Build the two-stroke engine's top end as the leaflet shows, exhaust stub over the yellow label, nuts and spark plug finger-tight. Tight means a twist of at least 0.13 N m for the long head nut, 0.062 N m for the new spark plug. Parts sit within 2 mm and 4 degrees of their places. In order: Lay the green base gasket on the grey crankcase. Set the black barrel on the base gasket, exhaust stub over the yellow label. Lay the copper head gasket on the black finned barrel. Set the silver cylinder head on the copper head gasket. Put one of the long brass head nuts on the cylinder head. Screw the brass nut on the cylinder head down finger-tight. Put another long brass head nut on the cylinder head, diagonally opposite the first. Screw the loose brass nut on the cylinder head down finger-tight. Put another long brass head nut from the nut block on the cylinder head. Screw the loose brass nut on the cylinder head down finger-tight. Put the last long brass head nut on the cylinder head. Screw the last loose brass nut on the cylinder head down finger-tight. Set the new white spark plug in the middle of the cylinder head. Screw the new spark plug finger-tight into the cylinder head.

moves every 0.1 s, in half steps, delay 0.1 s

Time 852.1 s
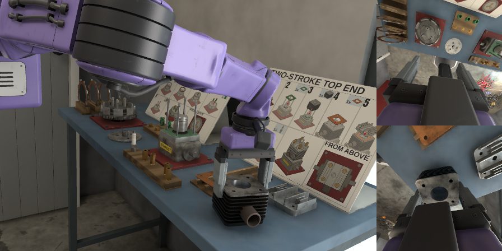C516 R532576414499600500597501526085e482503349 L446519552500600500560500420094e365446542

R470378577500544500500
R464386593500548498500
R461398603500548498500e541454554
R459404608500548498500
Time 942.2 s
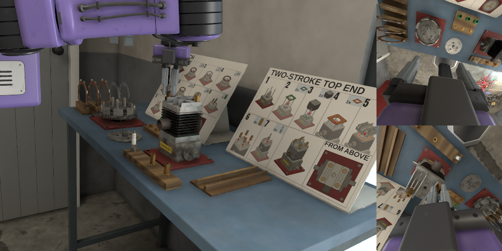C516 R491546493500600500404500526012e502494410 L446519553500600500560500420094e365445542

R500500500500652500500
R500500500500652500500
R500500500500654500500e488450501
R500500500500654500500
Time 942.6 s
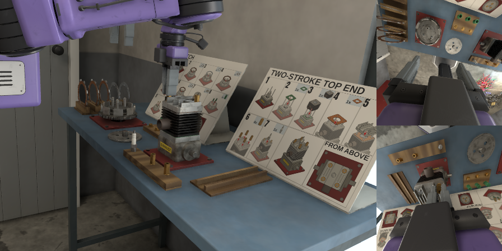C516 R491546493500600500458500591012e501486410 L446519552500600500560500420094e365445542

R500500500500654500500e486454503
R500500500500654500500
R500500500500654502500e481454506
R500500500500654502500
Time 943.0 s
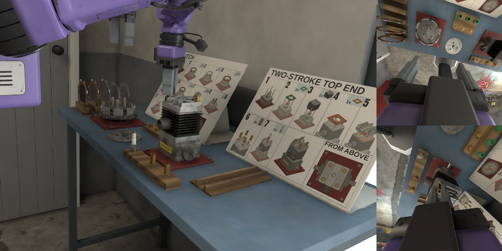C516 R491546493500600500543500590012e498478410 L446519553500600500560500420094e365445542

R500500500500654502500e477452510
R500500500500652500500
R500500500500654500500e471450513
R500500500500652500500
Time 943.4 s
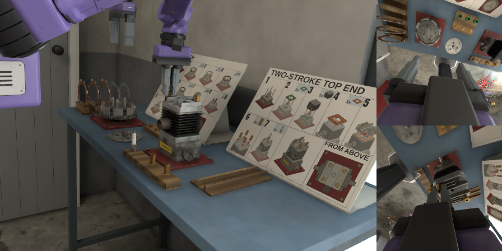C516 R491546493500600500597500525012e495470412 L446519553500600500560500420094e365445542

R500500500500654502500e464448516
R500500500500654502500
R500500500500654502500e455448524
R500500500500654500500
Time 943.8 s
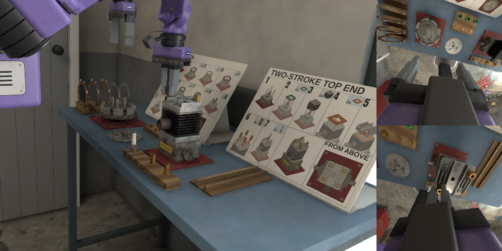C516 R491546493500600500581500442012e489461415 L446519552500600500560500420094e365445542

R500500500500654500500e449452527
R500500500500650500500
R500500500500634500500
R500500500500614500500e455470526
